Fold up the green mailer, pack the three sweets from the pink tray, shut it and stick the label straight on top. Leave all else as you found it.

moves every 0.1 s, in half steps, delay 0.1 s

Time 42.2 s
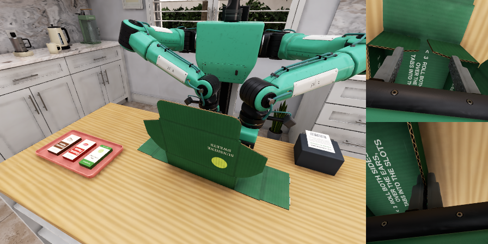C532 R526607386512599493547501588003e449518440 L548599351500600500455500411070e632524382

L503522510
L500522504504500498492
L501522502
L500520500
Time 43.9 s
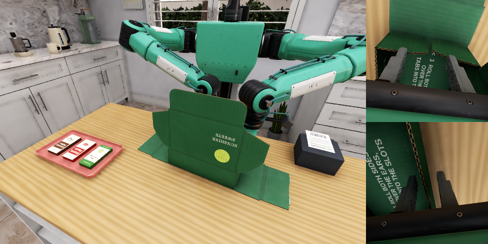C532 R525606386512599493547500588030e449518440 L549601353501600501455502411060e633525382

R454426515499522503500
R420450520502538504500
R404474524502550504500
R399488526502558504500e445476555
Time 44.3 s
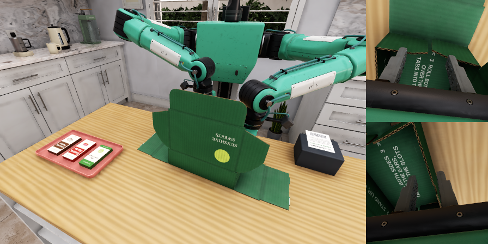C532 R517592388510599491560501580030e442508447 L549601353501600501455502411060e633525382

R397496527502564504500e448478556
R396502526501570502470e450486557
R396510521498578501500e454494555
R396518517498584501500e458498550
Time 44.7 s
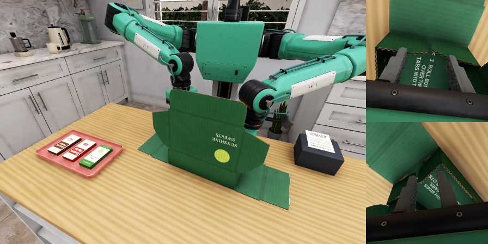C532 R495591394503599489589502546027e431504460 L549601353501600501455502411060e633525382

R397520514496586500500e464502545
R401528512496582500500e467508541
R406540509497568499500
R415550505497552499500e465550529
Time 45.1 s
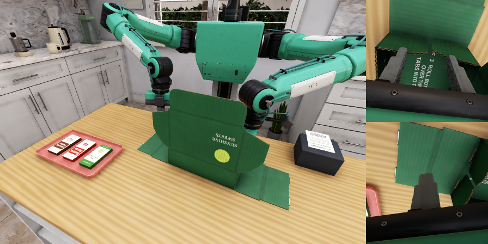C532 R474596397496599487599502486000e422504470 L549601353501600501455502411060e633525382

R422562501499536498500e467562523
R435564499499524498500
R457558499499514498500
R477548498497508499500
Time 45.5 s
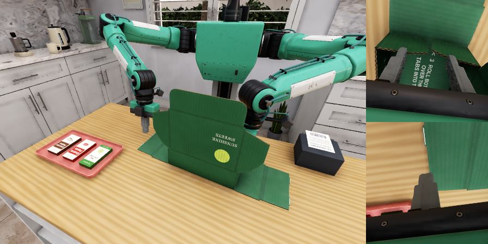C532 R457608398494599487591500458000e416514476 L549601353501600501455502411060e633525382

R492542497
R499532498
R503518501
hold
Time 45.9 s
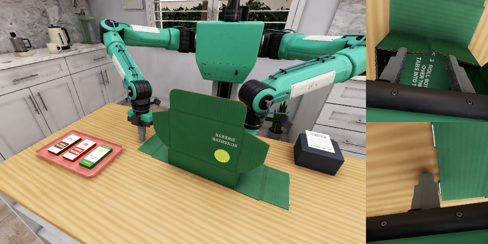C532 R454617397494599487589499455000e415520475 L549601353501600501455502411060e633525382

hold
hold
Re492534506
Re487556513
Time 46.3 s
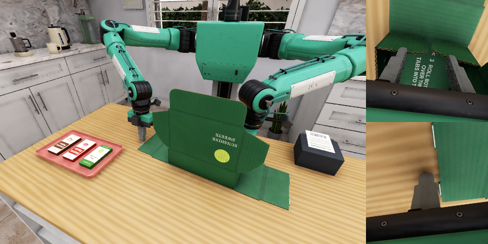C532 R454617397494599486589500455000e415520475 L549601353501600501455502411060e633525382

Re486568516
Re488568515
Re491570513
R504504500e496570513 Le497514499
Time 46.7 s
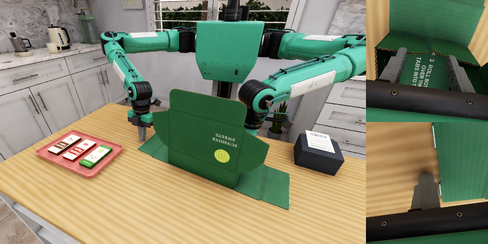C532 R454617397493599487589500454000e412533480 L549601353501600501455502411060e633525382

Re496582518
Re498578519
Re504564512
hold
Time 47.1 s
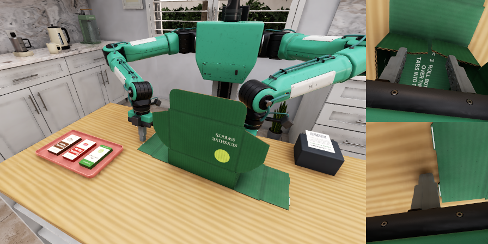C532 R454617397493599487589500454000e411545483 L549601353501600501455502411060e633525382

hold
hold
R517502503502502499500
R530500505 L503518501
R530500505500502500500 L504518500
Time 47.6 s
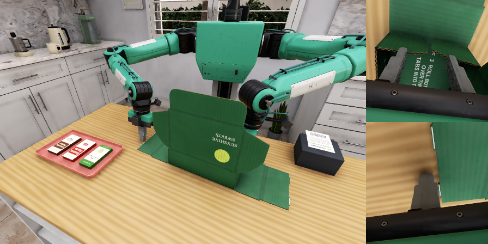C532 R454617398493599487589500454000e411549483 L549601353501600501455502411060e633525382

R516496501499502498500 L506518499
R511484499495500491500
R512470496492498484500
R517458494489498479500
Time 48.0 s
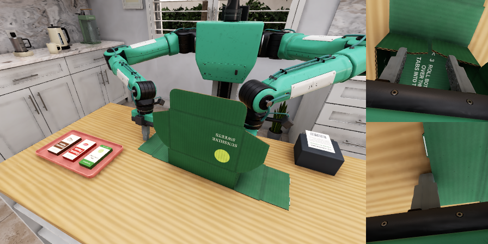C532 R457616398495599486588498452000e411549483 L549601353501600501455502411060e633525382

R523454488487498475500
R532452484486500473500
R539456480485500474500 L504518500
R546464477486498476500
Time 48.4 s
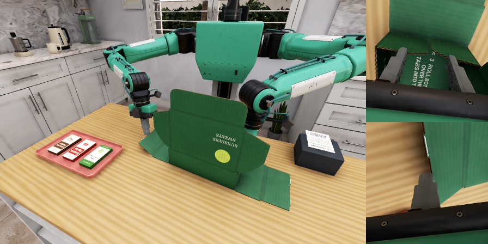C532 R461606396512597477586478454000e409549489 L549601353501600501455502411059e633525382

R541474479490498480500
R496488497492500488500
R446506514490502498500
R424532514491504505500
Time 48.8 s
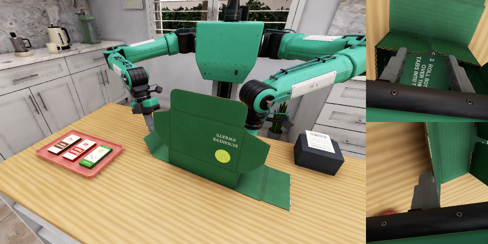C532 R463603395522593470583466456000e407550495 L549601353501600502455502411059e633525382

R435556504495504507500
R465562493499502507500e503516501
R495552485500500504500e507514483
R519526479496500497500
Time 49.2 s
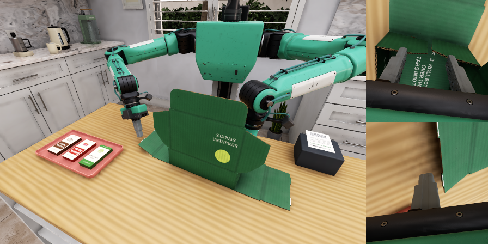C532 R452612395518593467583468455000e407552498 L549601353501600501455502411059e633525382

R530504480491500487500
R536486482482500469500
R535478485473502455500
R537470484468504454500
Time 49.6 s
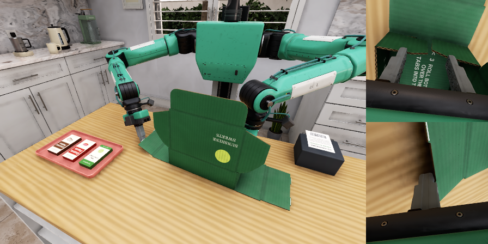C532 R457615391527588461580456458000e407555498 L549601353501600501455502411059e633526382

R539464480467508461530
R540462477470512477500
R543464478477516489540e501504502
R556466474479518497540
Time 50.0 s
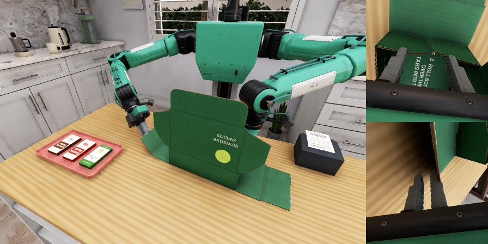C532 R463608388545567441562429467021e407560506 L549600353501600501455502411060e633525382

R564470467479520502529
R586476457481520503500
R603480446483518502496
R601486447 L504518500
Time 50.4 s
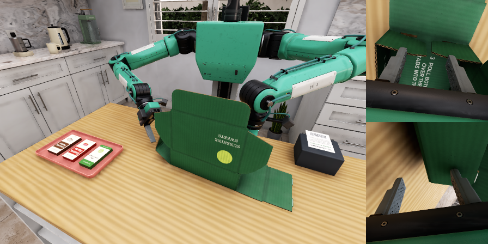C532 R479601379536556425556423470069e412569496 L549601353501600501455502411060e633526382

R581492457499504507493 L506518499
R552506474511500526500
R527520486523500546490e529474416
R511530495532500558500e532458408
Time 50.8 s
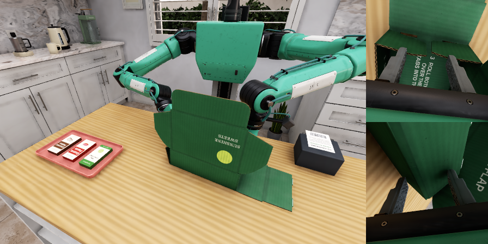C532 R493600372529558424561427468060e418573485 L549601352501600501455502411060e633526382

R505536497534500563494e542458402
R502538499534500563500e550462405
R500540500533502562495e559468409
R498540501531502552500e558476424
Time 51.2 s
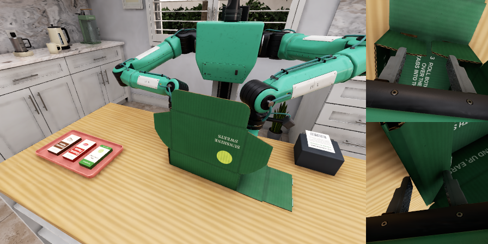C532 R495605371500579439584467457045e426564466 L549600352501600501455501411061e633526382

R496520502522502538468
R485508510512500523500
R479500513
R479500513
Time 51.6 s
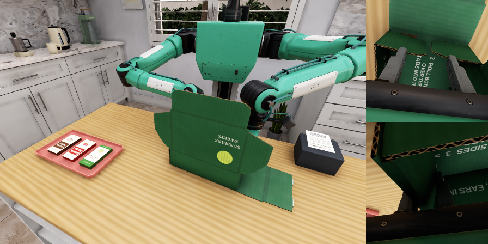C532 R493610372476584452588499453023e434560455 L549600352501600501455502411061e633525382

R484502508 L504520503
hold
hold
hold
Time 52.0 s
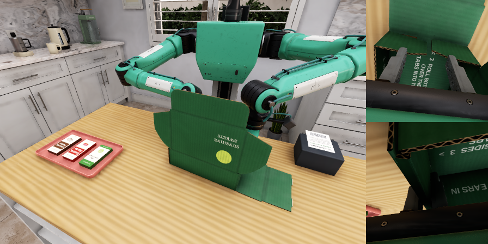C532 R492610373476584452589499454012e433560457 L549600352501600501455501411060e634525382

R492516502503502501497
R492526502
R490536503
R491540505
R492536502
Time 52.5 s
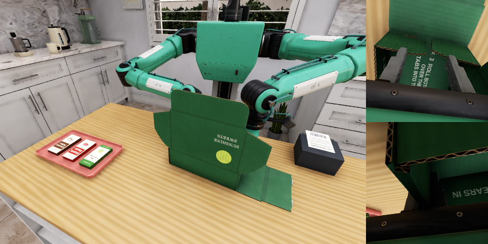C532 R492612373475584452588499453011e433562457 L549600352501600501455501411060e633525382

R492538502
R492538502
hold
hold
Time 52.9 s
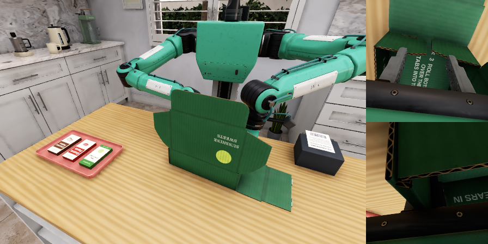C532 R492614373476585453588499453011e433563457 L549600352501600501455501411060e633526382

R491534500497500504500
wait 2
R491538500
R491540500e502512504
R491542500
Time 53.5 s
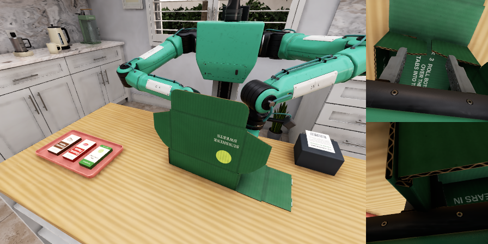C532 R492614373477586454588499453010e433563457 L549600352501600501455501411060e633526382

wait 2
R490544498
R490548498
R490550498
hold
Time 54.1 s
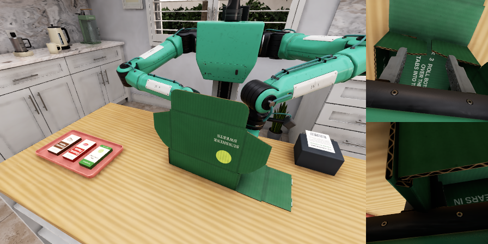C532 R492614373477586455588499453010e433562457 L549600352501600501455501411060e633526382

hold
R490552498
R489556496
R489558496
hold
R489556496
hold
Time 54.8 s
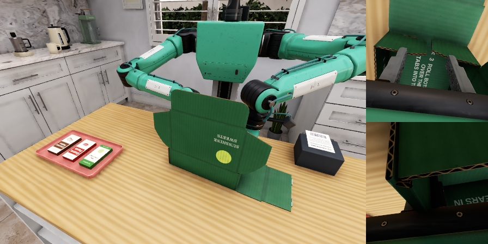C532 R492615374478587456588499453010e434562457 L549600352501600501455501411060e633526382

R489552496
R493532495 L504516503
R495510494 L504514503
R495496494
R496486493490500507495e497492499
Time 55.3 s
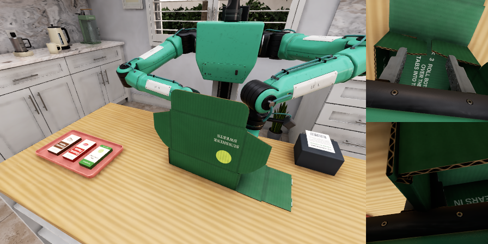C532 R492614374478587456588499453011e434562457 L549600352501600501455502411060e633526382

R496488493490500507495e500488496
R498490496491500505495e501492497
R500494500492500502495e499500503 L502514504
R500494500492500502495
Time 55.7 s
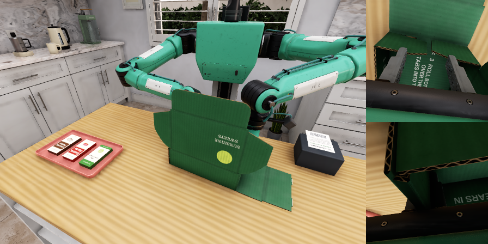C532 R492613373476586456588501453009e434561456 L550600352501600501455502411060e634525382

hold
hold
R499498498
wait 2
R497506499492500502505
R497516499
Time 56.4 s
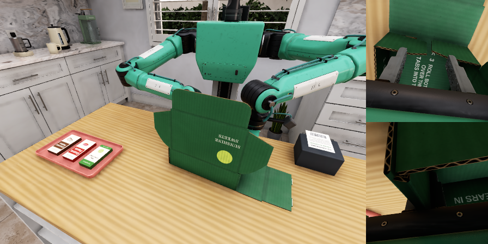C532 R492613373475586456588501453009e434560456 L550600352501600501455502411060e634525382

R498524501
R498532501
R498534501
hold
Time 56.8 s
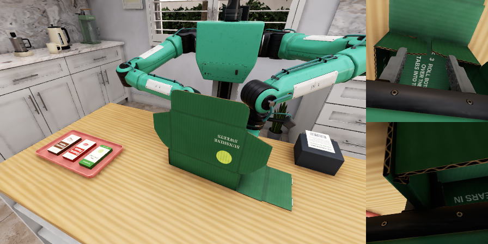C532 R491614373476585454588500453009e434562456 L549600352501600501455501411060e633525382

hold
R498538501
R498540501
R498542501
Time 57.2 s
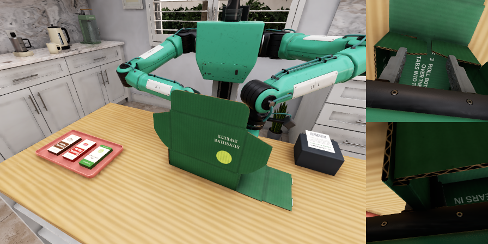C532 R491614373476586454588500453009e434562456 L549600352501600501455501411060e633525382

hold
hold
hold
hold
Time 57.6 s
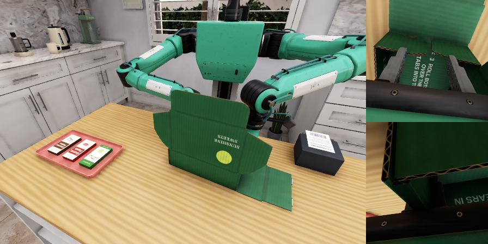C532 R492614373476586455588499453009e434562456 L549600352501600501455501411060e633526382

hold
R498528501 L502482504
R498518501 L507454501500494500480
R498516501 L529454490496462506500e536474509
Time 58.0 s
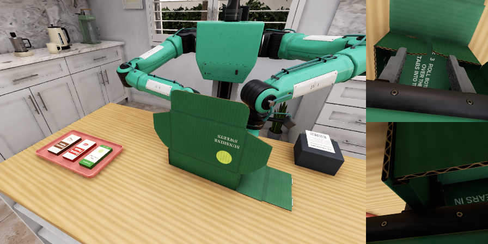C532 R492614373476586455588500453009e434562456 L550600353501600502455502411061e634525382

L556478483494426510500
L571498477492406511500
L572502475492402511500
L570504474494404510500e565500521
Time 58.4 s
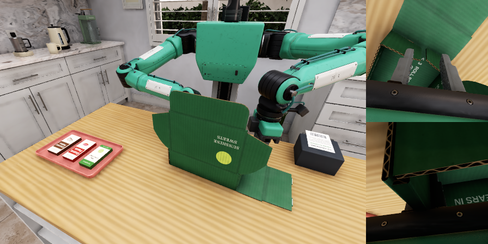C532 R492614373476586455588500453009e434562457 L561594348496600496507496400040e649522386

L570510469494408510460e555502519
L565526460496418509500e541512515
L561544453500428509500e527524509
L556560447502438508500e513530503
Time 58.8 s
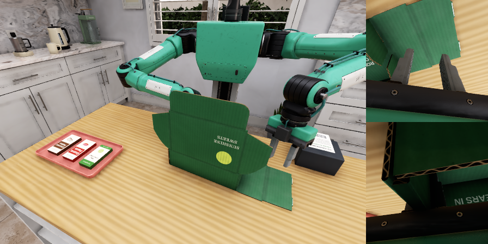C532 R492614373476586455588500453009e434562457 L574596342494599489560495420040e658523389

L551566445501448506500
L538562456502462504500
L525556469502474504500
L511548486
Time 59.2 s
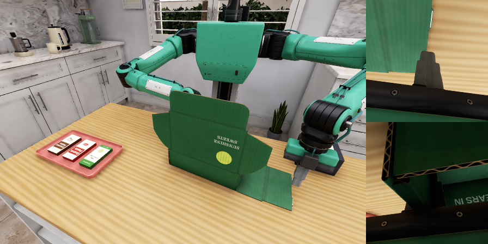C532 R492614373476586455588500453009e433562457 L585610332494599488586499449000e660529390

L503540496498496501500
L498522501
hold
L499506503
